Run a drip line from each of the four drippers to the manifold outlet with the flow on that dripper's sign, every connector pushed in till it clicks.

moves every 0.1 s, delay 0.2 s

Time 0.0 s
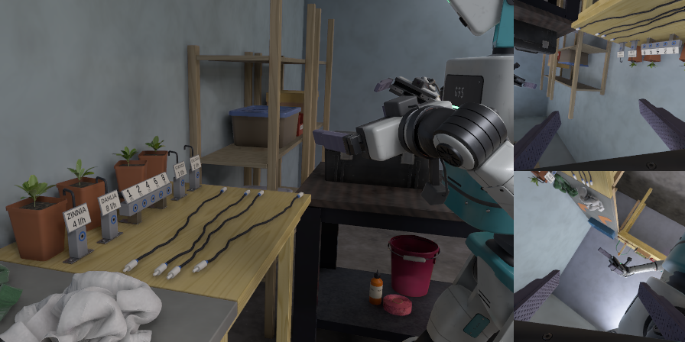C513 R596521551447507415579541454128e676570581 L542524442470507595409528469128e616570368

hold
B504500498
B513500493
B526500486
B539499479
B550499474
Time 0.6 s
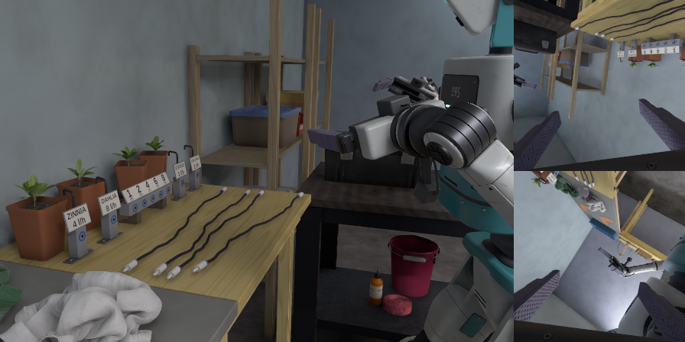C513 R594520552446507416578541453128e675570581 L538524444471507596409528470128e613570369

B557499470
B561498468
R500500500 B562498467
L500500501 B560498468
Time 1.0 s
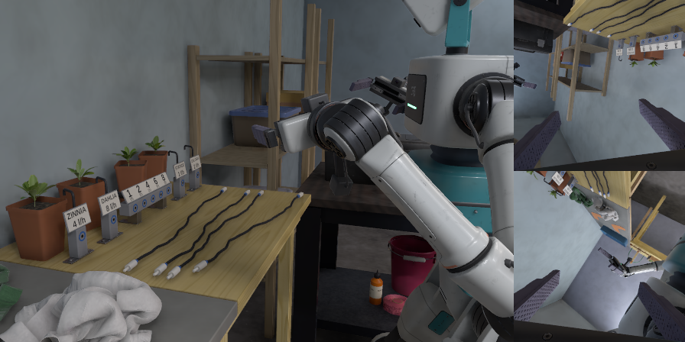C513 R577520558439507421574541447128e662570580 L512524455479507598407528478128e584570373

B555498470
B548499475
B538499480
B526499486
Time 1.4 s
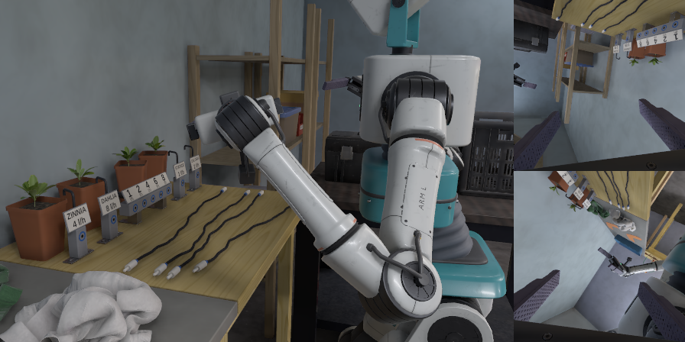C513 R559521568432507427569541440128e645570581 L485524471489507599405528487128e548570383

B512500493
hold
hold
R500500500
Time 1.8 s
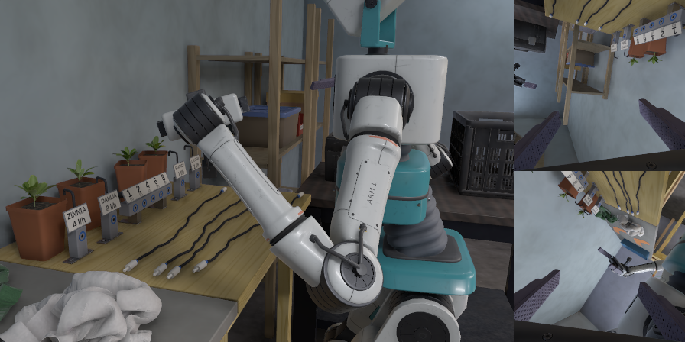C513 R553521572430507429567541438128e637570582 L475524478493507599405528491128e531570389

hold
hold
hold
R500504500500500500460 L498502500497501500460
R499509501501500499460 L496505500494501501460
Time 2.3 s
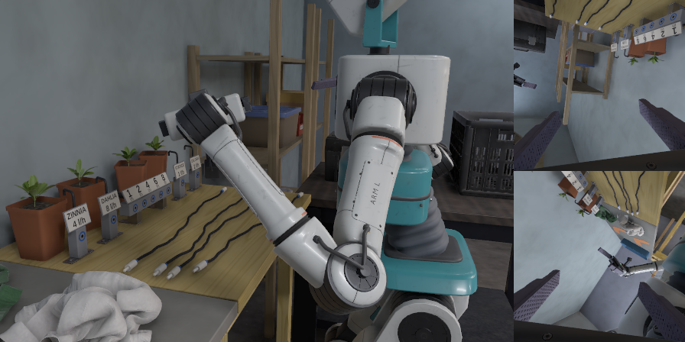C513 R553521571430507429567541438128e637570582 L475524478492507599405528490128e531570388

R497517501501500499460 L493510500491502502460
R494524502502500499460 L490514500488503502500
R491528503503500498460 L487516499487504503460
R489530504503500497460e499503493 L486517498486504503460
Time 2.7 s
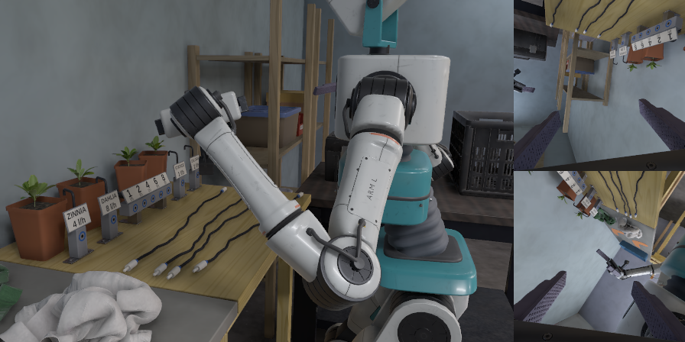C513 R553525572430508429567541438096e637571580 L474526478494515599404526490125e528566386

R487530505504500497479e499502497 L486517498486503502460
R486530506505501496500 L486517498486503502473
R484529507506501495500 L486518498487503503500
R482527508507500495500 L487518498487503503500
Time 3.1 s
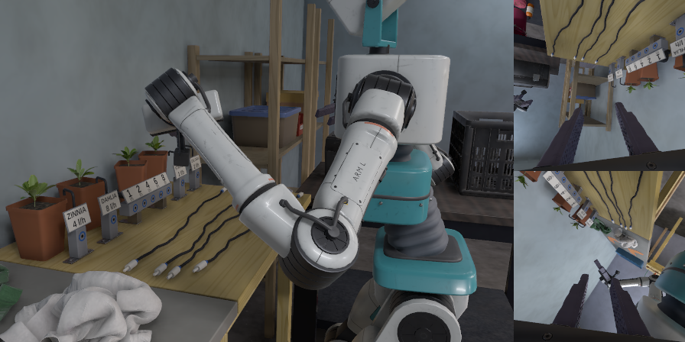C513 R548537573430513429569542440036e636574577 L468534477499535594403521491044e519556382

R480526509507500495500 L487518498486503503500
R479526509508501494500 L487518498486503503500
R478524509508501493500 L487518497486503503500
R478523509509501493500 L488519497487503502500
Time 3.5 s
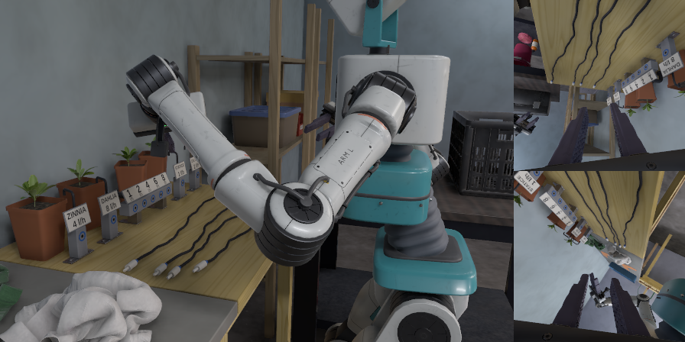C513 R540550576432525431571542444036e633574581 L462542476502553585402516493036e511548383

R477523510510501493500 L488519497487503502500
R476522511510500493500 L488519497486504503500
R476520511511500492500e490484532 L488518497486504503500
R476520512512501491500 L488518497487503503500
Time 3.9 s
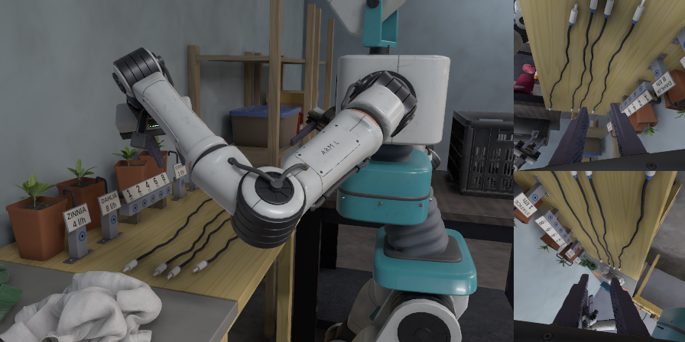C513 R531559579434538435575542449036e630572590 L457549475504568574401512494036e503544387

R476519511512501491500 L489519497487503503500
R475519512512501491500 L489519497486503503500
R474518513513501490500 L489519497486503503500e487492513
R475516512514500490500 L490518496487503502500e489489509
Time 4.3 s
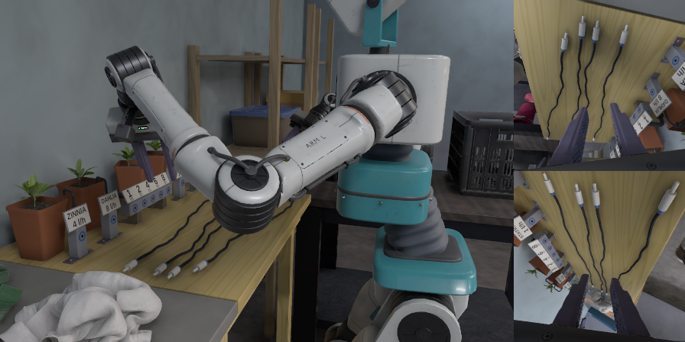C513 R519569585441559444581540457036e623564605 L451558473505583556400507499036e496542394

R477514511513500491500 L491517496488503502500e491488507
R479512510512500491500 L492516497489503502500e492490507
R482511510511501492500 L493514497490503502500e493492507
R484510511510501493500e471488512 L494512497491502502500
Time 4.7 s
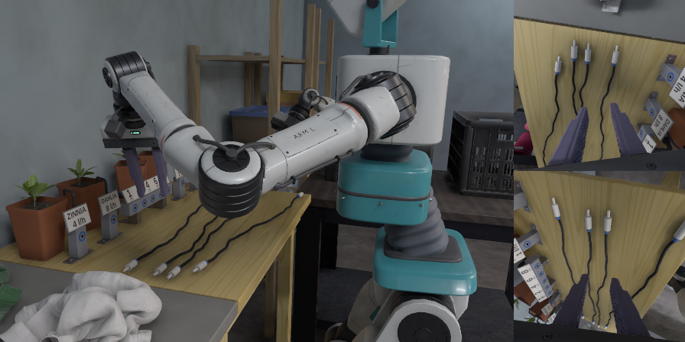C513 R508577590451577458587536465036e612549621 L447566472505593538400504503036e491538399

R485508509509501494500e467512502 L494511498492502502500
R484508508509501494500e462522497 L494512498492502502500e495495507
R480510510511500492500e454521495 L493515497490502502500e494492508
R476511512513500490500 L492517496488503503500e493494511
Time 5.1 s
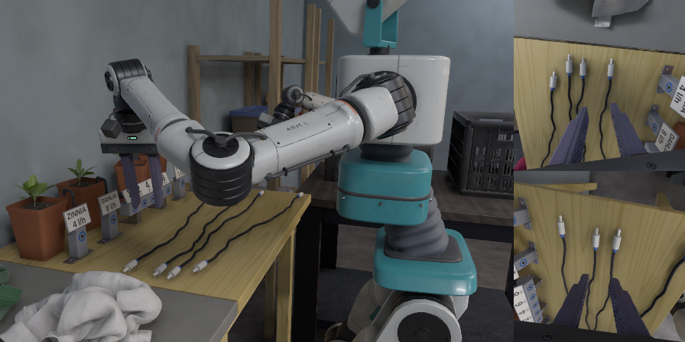C513 R501581594461587472590531470036e599542627 L444572470503597524400502506036e488535402

R474511514515500489500 L491518497487504503500e492494514
R474511515515500489500 L492518496487504503500e491491515
R474510515515500489500 L492518496486503503500
R474509514515500489500e453488489 L492519496487503503500e492496517
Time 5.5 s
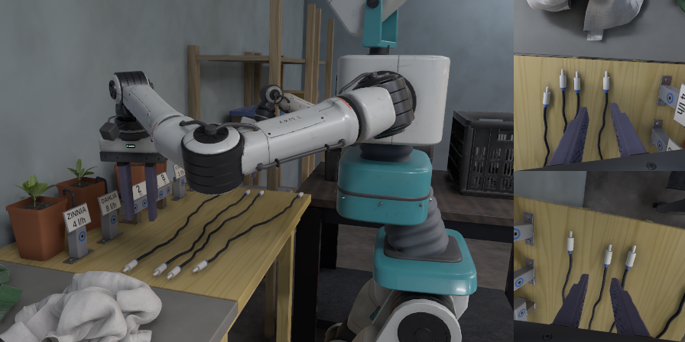C513 R491586599474596489594523475036e576549624 L441579469501600507401500511036e485532407

R475509514515500489500e457479491 L493518496487504502500e493494517
R478507514516500490500e460477490 L494516496487504502500e493495518
R482506512516500490500e463478487 L495513497487503503500e493494519
R486504510514500490500e467479486 L496510496487503503500e495494518
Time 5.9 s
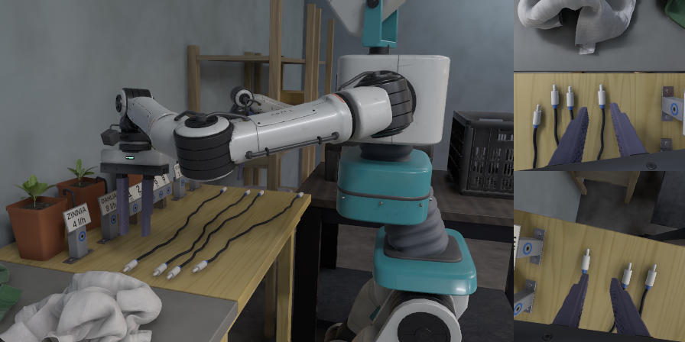C513 R480591605491599511597511479036e555545618 L437587467498599486401500516036e481530415

R491502507511500492500e476484488 L497506497490503502500e497495514
R495501505508500495500e485490491 L498503498493502502500
hold
hold
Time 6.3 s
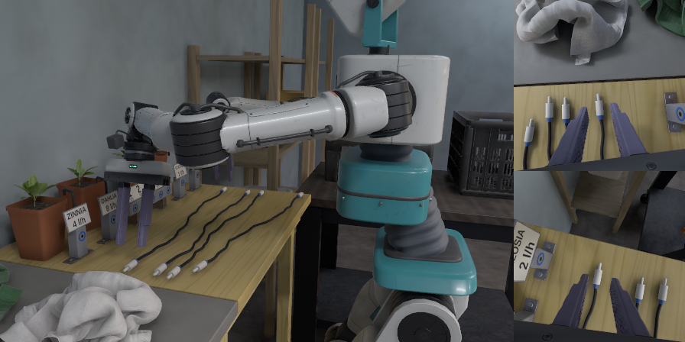C513 R473592610505595532598501480036e540536612 L436592466493595468402500521036e478527422

hold
R500500500
R500501500 L500502500
R500507501500501500500 L501508499500501499500
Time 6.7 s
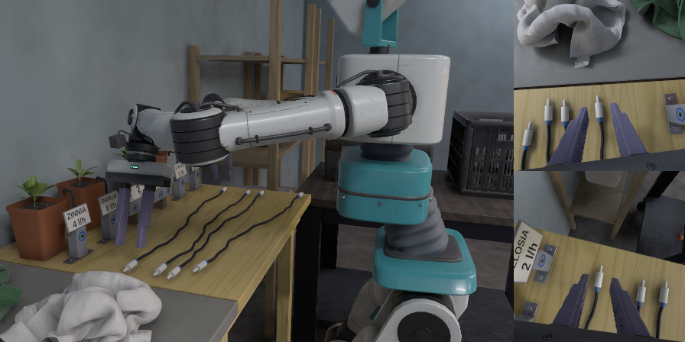C513 R473592610507593535598500480036e539535611 L435592465492594466402500521036e478527423

R500515502500502500500 L501515498500502499500
R501520502500503500500 L501520498500502500500
R501520502500503500500 L501521498500502500500
R500516501 L501517499
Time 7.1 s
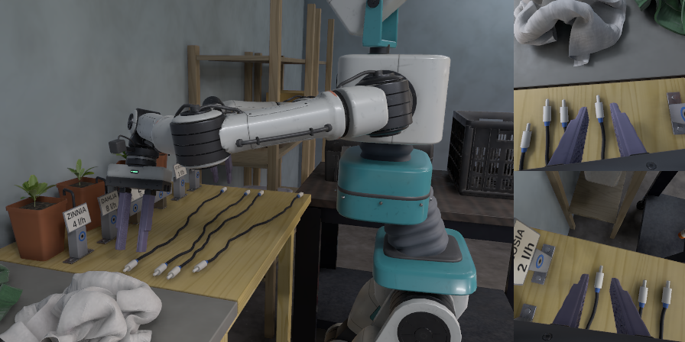C513 R473596611507593535598500479036e539536611 L436596465492594466403500523036e478529423

R499510500 L500510500
L500504500
R501501500
hold
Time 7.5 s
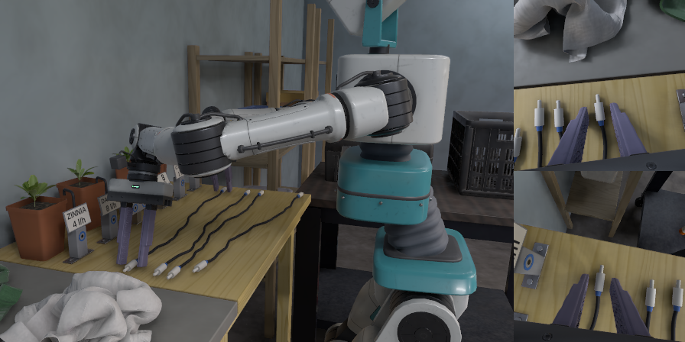C513 R473602611509593535597500476036e539539610 L436603464492594466403501525036e479532423

R500500500500500500464 L500500500500500500464
hold
hold
hold
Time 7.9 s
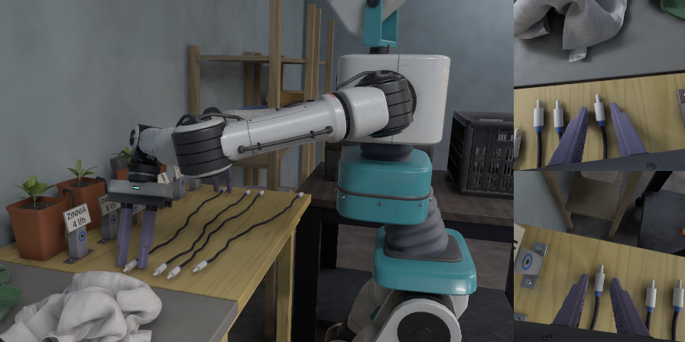C513 R473603611508593535597500476036e539539610 L436603464492594466403500525036e479532423

hold
hold
hold
hold
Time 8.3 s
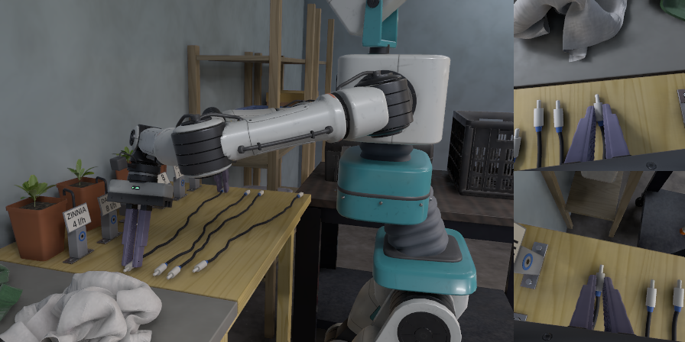C513 R473603611508593535597500476012e539539610 L436603464492594466403500525012e479532423

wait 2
R500497500500497500500 L499498500500504500500
R499492499500493500500 L499494501500509500500
R498484497500488500500 L499487502500514500500
R497478494500484501500 L499482504501517500500
R495476489499482501500 L498480507501519500500
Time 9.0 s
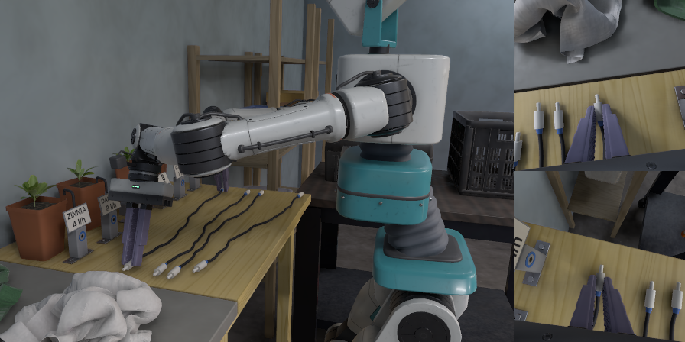C513 R473601611506593535598500481012e540538611 L436602465490594466405500531012e479531422

R493476484499482500500 L499479510500519500500
R490478480499482500500 L499480513500519500500
R490482476499482501500 L499483516501519500500
R489486474500482501500 L498485519501519500500
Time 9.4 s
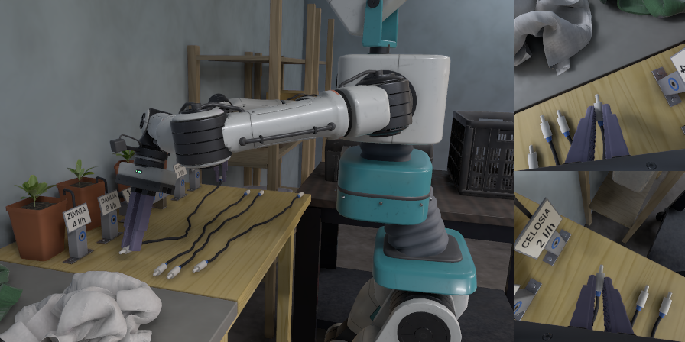C513 R471591607496594535600501507012e541534613 L435593468480594471417500556012e479527418

R488490473500482501500 L498487521501519500500
R487492472499481501500 L497490524501520500500
R486494472499482501500 L497494525501520501500
R485497471499482501500 L496497525501519501500
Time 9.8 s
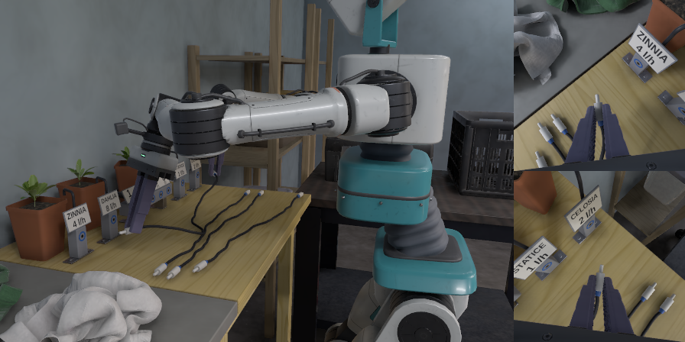C513 R466585595486593532594503534012e539531612 L434586475473594479437499578012e479523419

R485500471499482500500 L495499525501519500500
R484502471499482501500 L494502525501519500500
R483504473499482501500 L493504524501519501500
R481507475499482501500 L491507522501519501500
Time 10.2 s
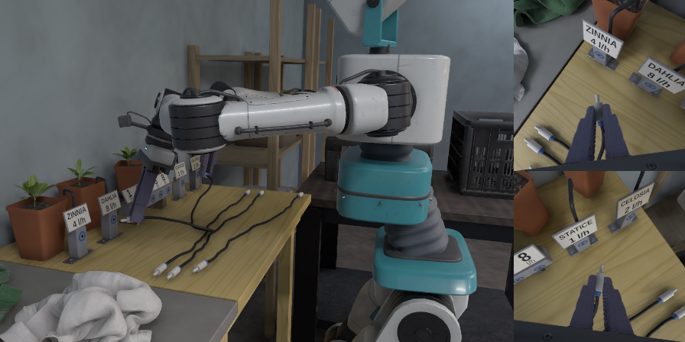C513 R460583583477594526581504559012e535530609 L432585486468594489463498593012e478522422

R480509478499482501500e492507490 L490510521501520500500
R480512482499482501500 L490511518501520500500
R482513487499482502500 L490510514501519500500
R485512493499482502500 L491509510501519501500
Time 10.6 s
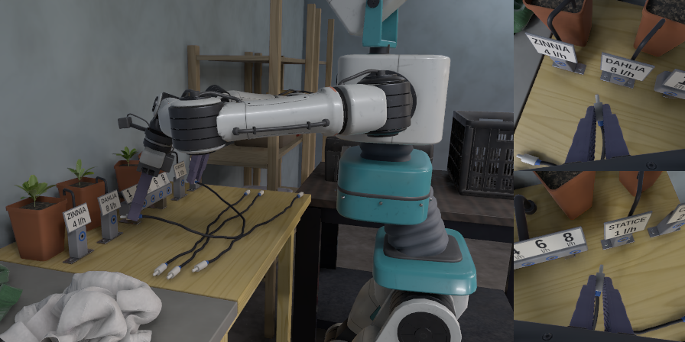C513 R452586572470594517562505579012e532532605 L428588496466594500492497600012e477523426

R488510497500482501500 L493508506501519501500
R492506500500486501500 L495505503501515500500
R496504500499491501500 L497502502501509500500
L499501501500504500500
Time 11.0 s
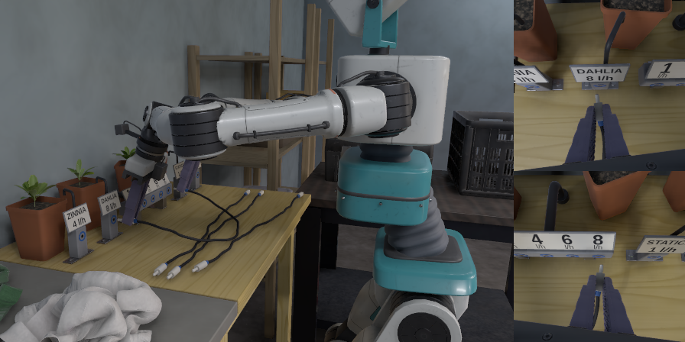C513 R445591568465593507538507592012e531534604 L425592501467594511521496598012e478525425

R500501500500499500500
L500500500
hold
hold
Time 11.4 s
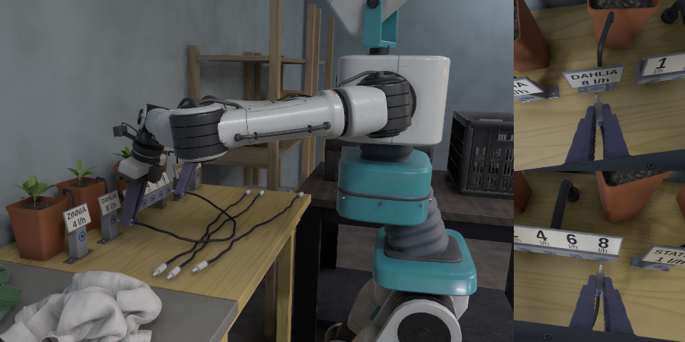C513 R444592568463593504530508595012e532534605 L424593502468594515529495595012e478526424

hold
L501500500
L501500500500501500500
hold
L500500500500500500500
hold
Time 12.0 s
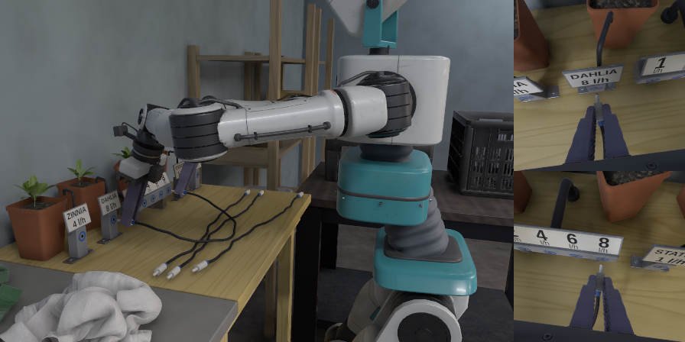C513 R444592568464593504530508595012e532534605 L424592502468594515530495595012e478526424

hold
R497499501 L497500502
R494499502 L494500503
R492500502 L492499503
R493500502 L492499502
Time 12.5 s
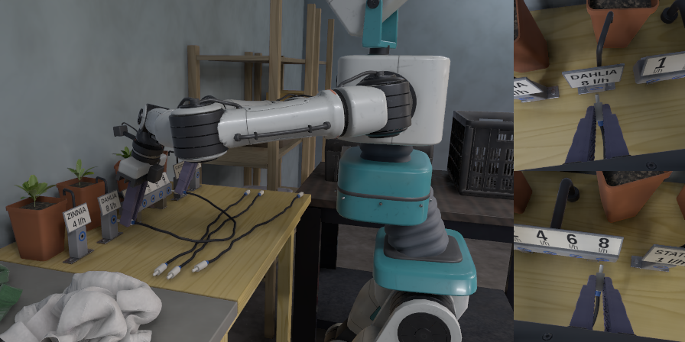C513 R444592568464593504530508595012e532534604 L423592502468594515530495595012e478526424

R493499503 L493500502
R491499503 L491500503
R489500504501500501500 L489500504501500502500
R487499504501500503500 L487500504
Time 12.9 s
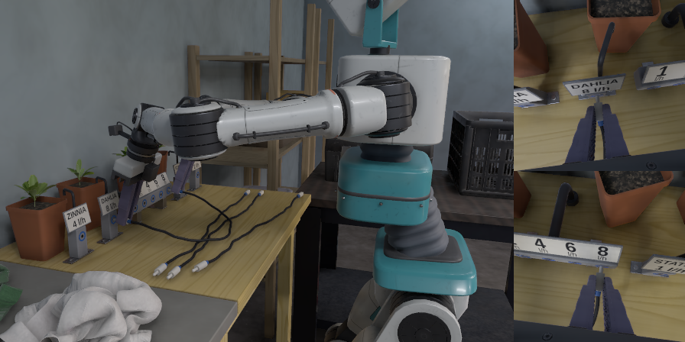C513 R441592568464593504530508595012e530534603 L421592503469594515530495595012e477526427

R486499505501500504500 L486499505501500503500
R485499505 L486499505501500504500
R485499505501500504500 L486499505
R485499505501500505500
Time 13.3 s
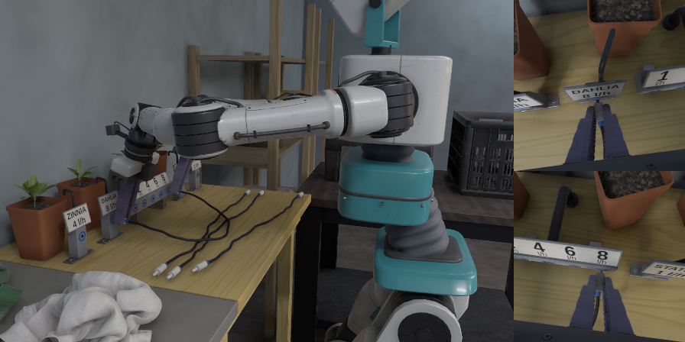C513 R440592569465594504529507595012e529533601 L419592503469594514530495595012e477526429

hold
hold
R483498506 L484499505503500505500
R481498506501500506500 L482498506
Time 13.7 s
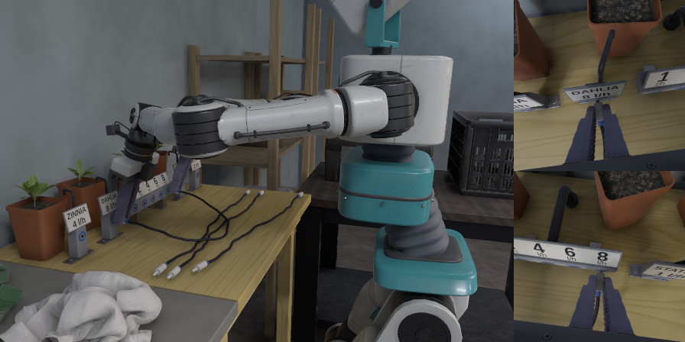C513 R439592569465594504529507595012e529533601 L419592503469594514530496595012e477526429

R481498506 L481498506
hold
hold
hold
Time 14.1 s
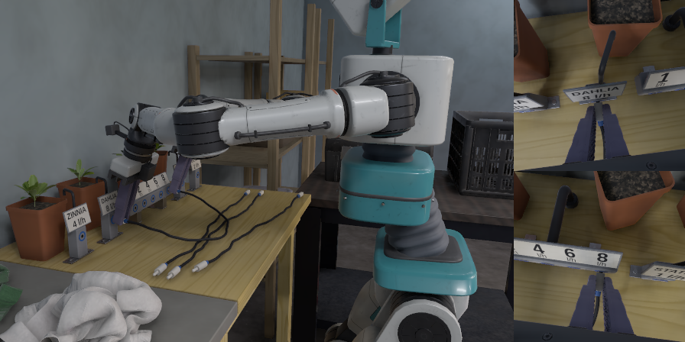C513 R439592569465594504529507595012e528533600 L419592503469594514530496595012e477526430

R480498507 L480498507503500506500
R478497507501500507500 L478498507
R478497507
hold
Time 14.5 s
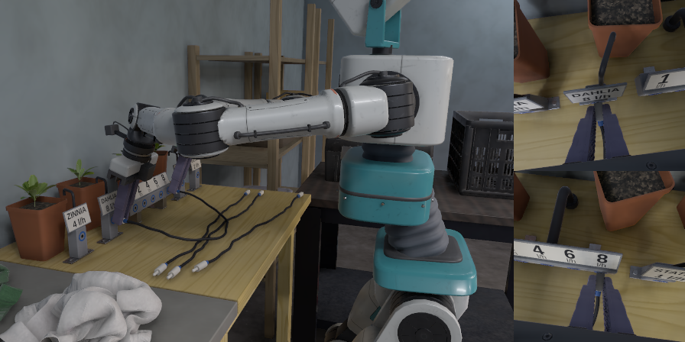C513 R439592569465594504529507595012e528533600 L418592503468594514530496595012e477526430

R479497507
hold
R480498506 L481498506
R489499504501500504500 L490499503501500503500
R498500501500500501500 L499500501500500501500
R500500500500500500500 L501500500500500500500
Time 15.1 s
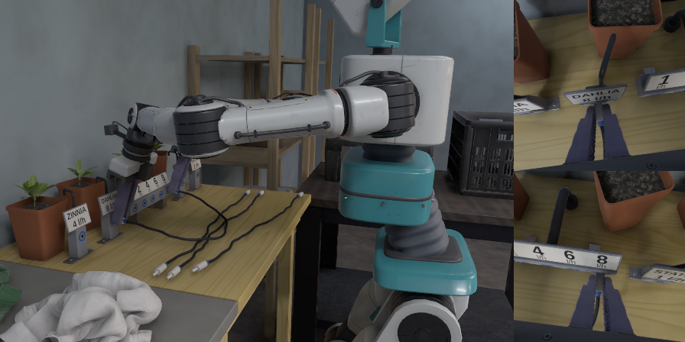C513 R438592569465594504529507595012e528533600 L418592504469594514530496595012e477526430

R500500500500500500520 L501500500500500500520
R500500500
hold
hold
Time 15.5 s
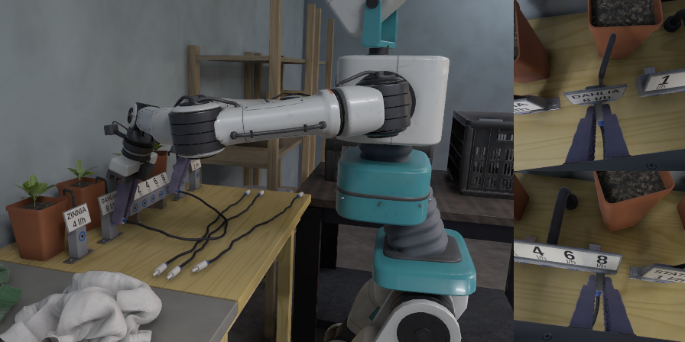C513 R438592569465594504529507595012e528533601 L418592504469594514529496595012e477525429

hold
hold
hold
hold
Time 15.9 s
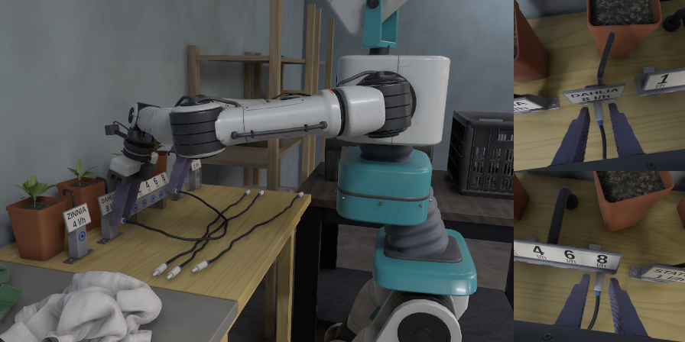C513 R439592569465594504529507595032e529533601 L418592504469594514530496595032e477525429

hold
R502497500500503500504 L501497499500496500490
R504493501500508500500 L502494497500492500500
R510487504501513500500 L506488494500487500500
R516484507501517499500 L509485490500483500500
R521484511500518499500 L513484485499481500500
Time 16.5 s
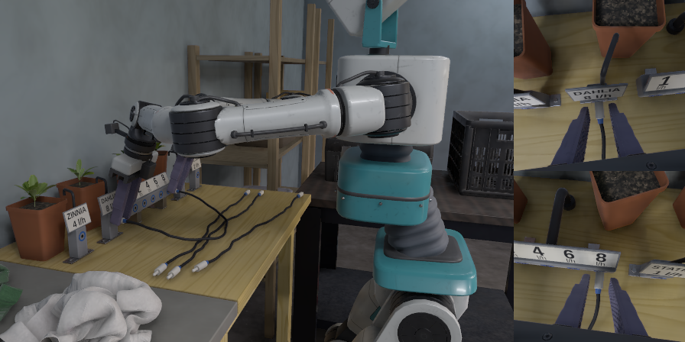C513 R440591569465594506534507594032e529532601 L419591503468594512524496597032e477525429

R524486514500519499500 L515486482499481499500
R527490516500519499500 L515489480499481499500
R527493517500519499500 L516492478499480499500
R528496517500519498500 L517495477500480500500
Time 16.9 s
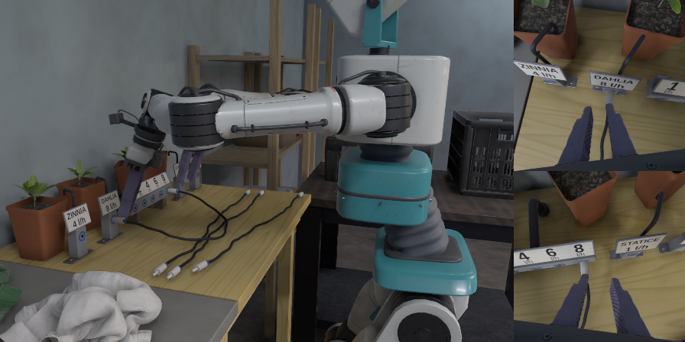C513 R448584574469594516558506581036e531530605 L424584497466594502497496600022e477522426

R528497517500519498500e509503508 L517497477500481500500
R528499518501519498500 L517499477499481499500
R528501519501519499500 L517500477499481499500
R527502518500518499500 L517501476499481499500
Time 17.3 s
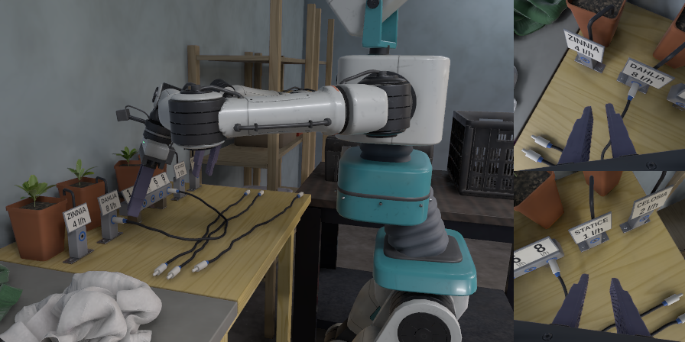C513 R460581582476594524579505561036e536530610 L432582487467594492468497595022e478520421

R527502517500518499500e513493512 L517502476499481499500
R528504518501519498500e513485513 L517504477499480499500
R527505518501519498500e513487512 L517506477499480499500
R527507518500519499500e512489510 L517507477500481499500
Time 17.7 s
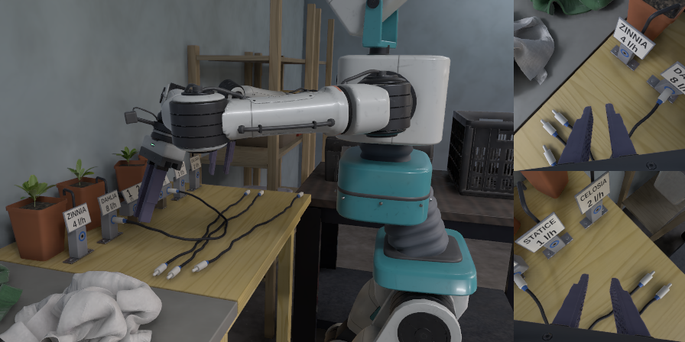C513 R472582590485594530593503537036e541530615 L439582477472594482442498581022e479521417

R527508517500519499500e514493510 L516508478500481500500e504500488
R525509516500519499500 L515510480499481500500e503496491
R522512514500519499500 L513512482499481499500e502500495
R518512511500519499500e505499503 L510512486499481499500e501503498
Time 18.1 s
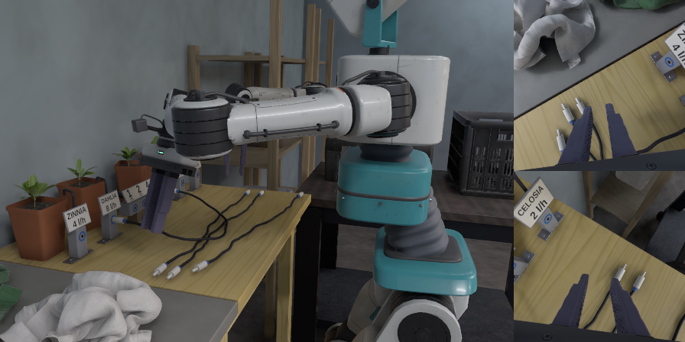C513 R484585598495594534600502508036e547525620 L447585467479594474420499560022e481522412

R513511507500518499500e501496501 L508512491499481499500e499501502
R507508504500514499500e498499499 L505509496500486500500e499497502
R503507502500509499500 L502505498500491500500e499497502
L500502499500495500500e499497502
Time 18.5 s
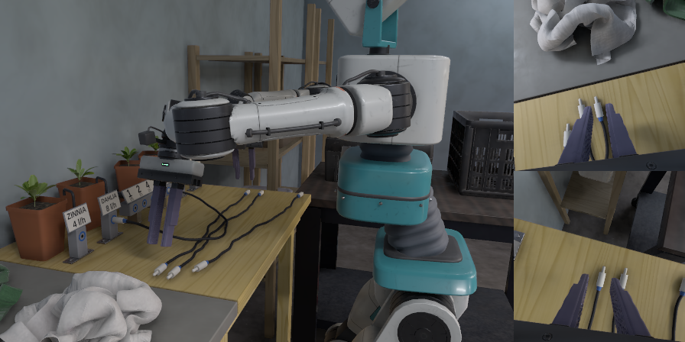C513 R492590603506594533598501479036e550525622 L452590461488594468406500535022e481522411

R500501500501501500500
hold
R500499499500500500500
L500500500
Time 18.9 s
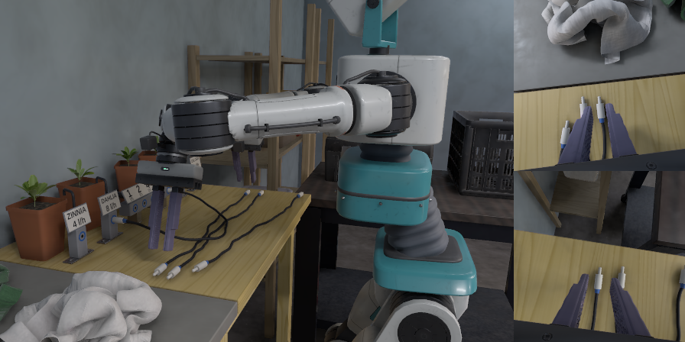C513 R493592603510594533596500471036e550526621 L452592460491594467404500526022e481521411

R500501500 L500501500
R500508500 L500508500500501500500
R500516501 L500516500500502500500
R500521501500499500500 L500521500500502500500
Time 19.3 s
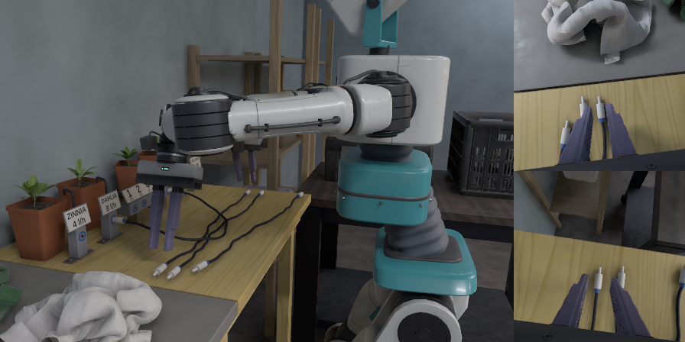C513 R493592603510594533596500471036e550526621 L452592460491594467404500527022e481521411

R500523500 L500522500500502500500
R500518500 L500518500
R500511500 L500511500
L500505500
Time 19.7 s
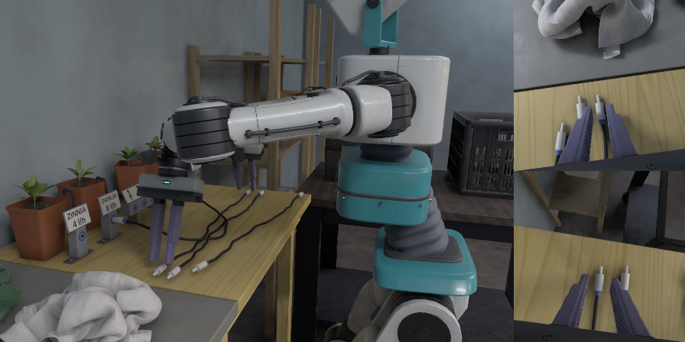C513 R493600603510594533596500472036e550529621 L452600460490594467404500529022e481525412

hold
hold
R500500500500500500464 L500500500500500500478
hold
hold
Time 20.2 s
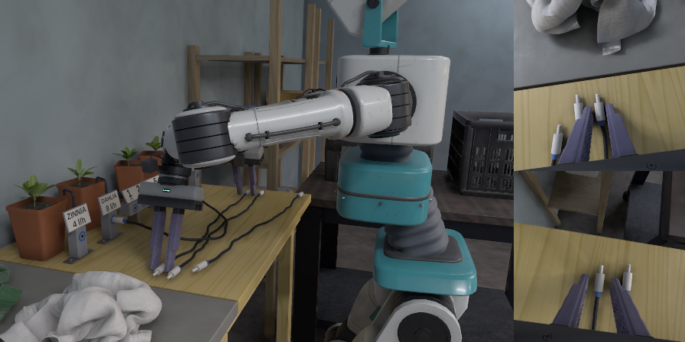C513 R493603603510594533596500472036e550530620 L452603460490594468404500530022e481526412

hold
hold
hold
hold
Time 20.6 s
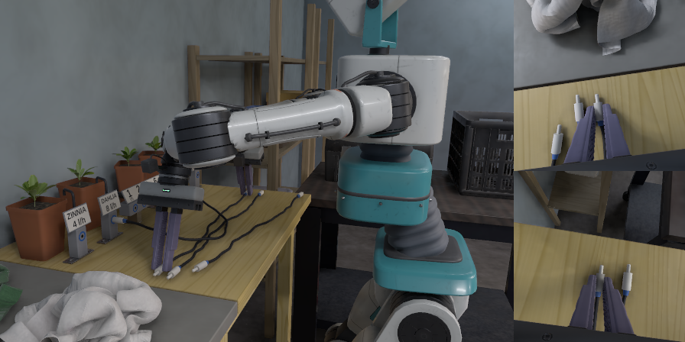C513 R493603604510594533596500472012e550530620 L452603460490594468404500530013e481526412

hold
R499497500500496500500 L499495500500504500500
R499493500500492500500 L499490502500508500500
R498486499500487500500 L498482506501513500500
R495481499499483500500 L497476511501517501500
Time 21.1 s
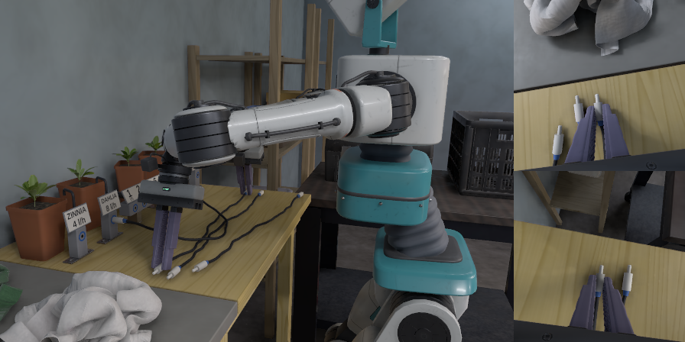C513 R493602603509594534597500474012e550530621 L452602461489594468405500532012e481525412

R492477498499482500500 L496473518501518501500
R490476496500482500500 L495475525501518500500
R487478494500482500500 L495480531501519500500
R483480492500481500500 L494484534502519500500
